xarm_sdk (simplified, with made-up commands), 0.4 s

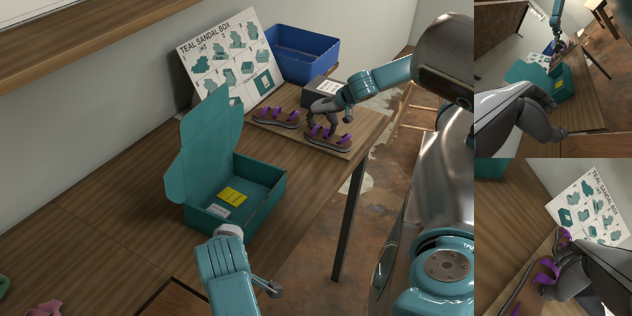R 405 -464 50, -2 -17 -99, 98 -18 1, 37, tips 16 20 124, 21 73 125, 4 72 126. L 408 212 172, 20 -8 -98, -32 93 -15, 40, tips 15 -19 125, 21 -74 126, 4 -74 125. Base. Camera 163 681 853, 33 -71 -62, -91 -42 -1
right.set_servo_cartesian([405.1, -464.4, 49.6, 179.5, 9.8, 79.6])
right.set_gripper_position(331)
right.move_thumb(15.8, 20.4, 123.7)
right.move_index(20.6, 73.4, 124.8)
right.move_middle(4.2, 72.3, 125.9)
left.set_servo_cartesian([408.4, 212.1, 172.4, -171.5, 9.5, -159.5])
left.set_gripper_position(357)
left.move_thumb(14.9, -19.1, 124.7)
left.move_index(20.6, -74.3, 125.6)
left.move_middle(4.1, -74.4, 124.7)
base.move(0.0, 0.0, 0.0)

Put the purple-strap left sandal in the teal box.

right.set_servo_cartesian([404.3, -465.2, 54.7, 180.2, 9.9, 79.6])
right.set_gripper_position(186)
right.move_thumb(15.7, 32.6, 122.0)
right.move_index(20.8, 66.8, 124.1)
right.move_middle(4.3, 62.4, 122.7)
left.set_servo_cartesian([408.7, 211.7, 172.4, -171.5, 9.5, -159.5])
left.set_gripper_position(353)
left.move_index(20.5, -74.7, 124.7)
left.move_middle(4.1, -74.3, 124.6)
